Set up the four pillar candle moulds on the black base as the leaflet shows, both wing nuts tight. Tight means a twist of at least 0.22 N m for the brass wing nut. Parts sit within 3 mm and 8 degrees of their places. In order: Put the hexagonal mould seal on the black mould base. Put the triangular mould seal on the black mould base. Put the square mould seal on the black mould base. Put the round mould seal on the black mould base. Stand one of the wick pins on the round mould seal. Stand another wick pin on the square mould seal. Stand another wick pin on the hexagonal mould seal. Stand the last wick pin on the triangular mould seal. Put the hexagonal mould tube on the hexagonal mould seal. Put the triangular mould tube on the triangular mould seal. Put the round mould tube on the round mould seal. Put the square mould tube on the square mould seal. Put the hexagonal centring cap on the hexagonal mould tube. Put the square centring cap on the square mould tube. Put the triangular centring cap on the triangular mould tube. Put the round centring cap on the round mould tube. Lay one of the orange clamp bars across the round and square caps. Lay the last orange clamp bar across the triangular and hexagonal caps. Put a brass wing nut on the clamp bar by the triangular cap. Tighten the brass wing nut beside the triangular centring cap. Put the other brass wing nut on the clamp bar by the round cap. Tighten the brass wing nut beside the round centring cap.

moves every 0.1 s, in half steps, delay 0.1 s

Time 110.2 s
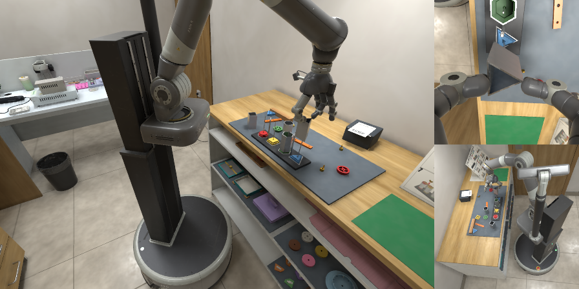C536 R584601429500600499588501548035t500469658i530595676m500527660r470595676e497485432

R497560500
R500568500
R500566500
R500554500
R498540499
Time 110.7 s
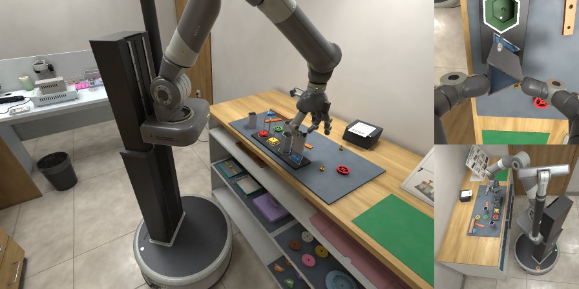C536 R584618429499600499588501548035t500469658i530595676m500527660r470595676e505489430

R498526499
R500518500
R500512500
R500508500
R500506500
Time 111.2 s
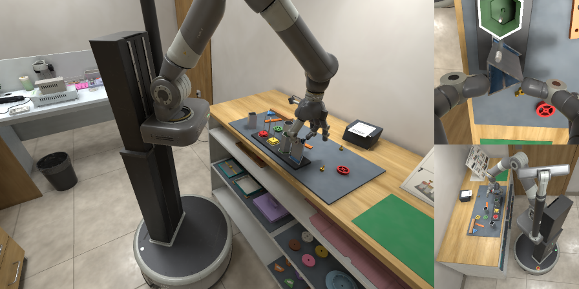C536 R584624429499600499588501548035t500469658i530595676m500527660r470595676e509492429

R500506500
R500504500
hold
hold
R500502500t500506498m500492497
Rt500502499m500497499
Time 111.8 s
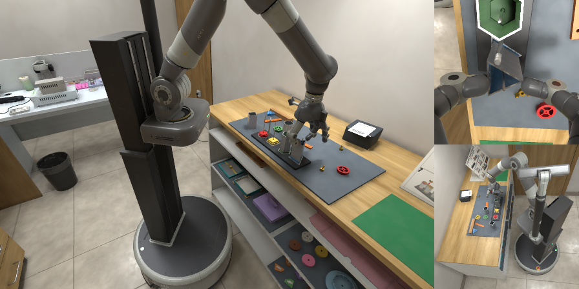C536 R584626429500600499588501548035t500469658i530595676m500527660r470595676e509492429

Rt500499500m500501500
Rt500497500m500502500
R500498500t500496500m500504500
Rt500495500i500509496m500506500r500509496
Rt500497500i500517491r500517491
Rt500499500i500518489r500520488
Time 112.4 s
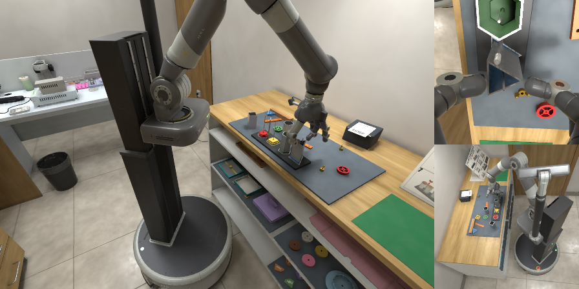C536 R584626429500600499588501548043t500465658i530600674m500532660r470600674e509492429

Rt500498502i500515490m500504502r500518487
R498490499i500513490r500513490
R499476502i500510492m500502501r500508493
R499458510500502500500r500505496
R499448523500506500500
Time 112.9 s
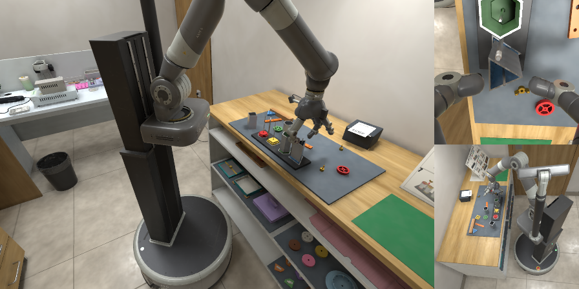C536 R584622430500600499588501548050t500462660i530622659m500536662r470622659e508491429

R499456544500510500500i500502498
R501470567500514500500
R502486591501518498500
R501498608503522500500
R500514615502524501500
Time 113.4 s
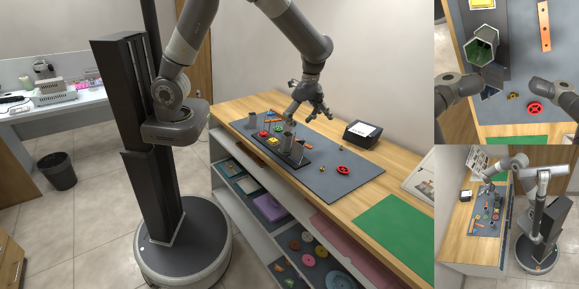C536 R584613447501600499593500536050t500462660i530625657m500536662r470625657e503488436

R501528613500524500500
R501544598501520498500
R499554578501516498500
R500546552501510498500
R501530530501506498500
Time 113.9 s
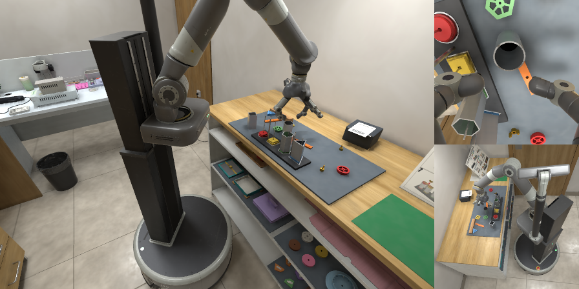C536 R584624474500600499599500517050t500462660i530625657m500536662r470625657e511492447

R500512513
hold
hold
R500500500
R500502500
R498516499503500500500
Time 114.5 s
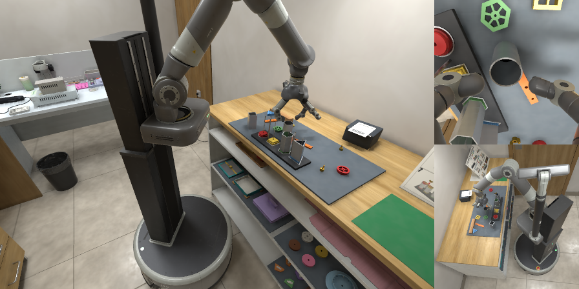C536 R584626477501600500599499515050t500462660i530625657m500536662r470625657e513494449

R498528499
R498532499
R500530500
R500524500
R500518500
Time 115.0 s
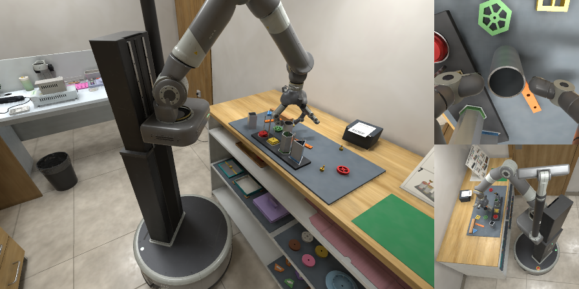C536 R584633477501600501599499515050t500462660i530625657m500536662r470625657e517497449

hold
R498502499
hold
R500500500
Rt500504498m500496498
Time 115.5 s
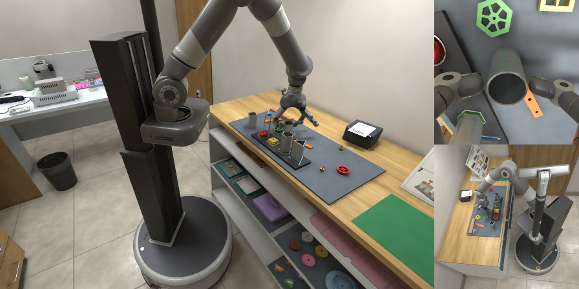C536 R584636476501600501599499515050t500462660i530625657m500536662r470625657e518498449

Rt500505498m500495498
R500502500t500504498
R500504500m500494500
Rt500497501m500499500
Rt500499501i500498502m500496498r500499501
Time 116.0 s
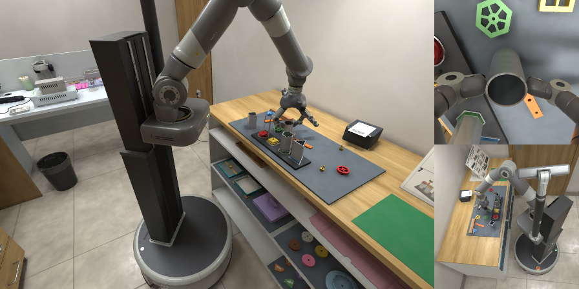C536 R584636477501600501599499515041t500466658i530625657m500531661r470625657e518498449

Rt500503499i500493506m500492496r500495504
Rt500506498i500493506m500489496r500491508
Ri500492506m500491497
Rt500509496i500492506m500489497r500492506
Ri500492506r500492506
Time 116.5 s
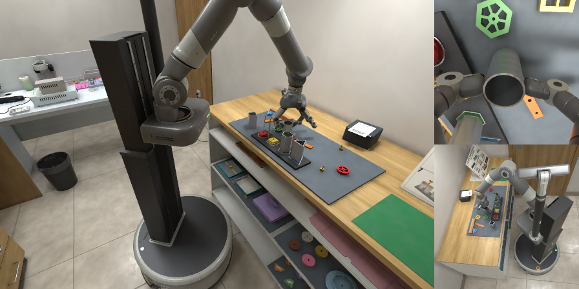C536 R584636477501600501599499515039t500465658i530616664m500528659r470616664e518498449

R500496500i500492505r500492505
R500488500i500492505m500488496r500493505
R498478499t500508498i500492505r500495503
R498458499i500492505r500496502
R498436499i500492504r500499500
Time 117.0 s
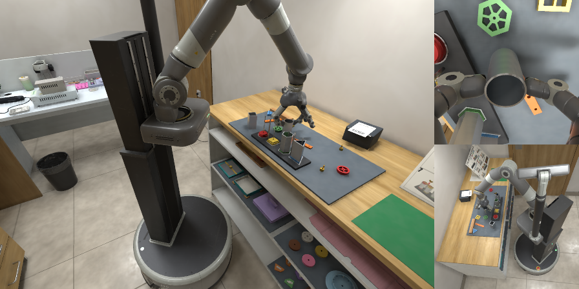C536 R584633477501600501599499515038t500467657i530604672m500528660r470605672e517497449

R488420498i500495502r500497501
R474412499i500497501r500495502
R456410499i500497501r500494503
R438416500500500503500r500494503
R421434501
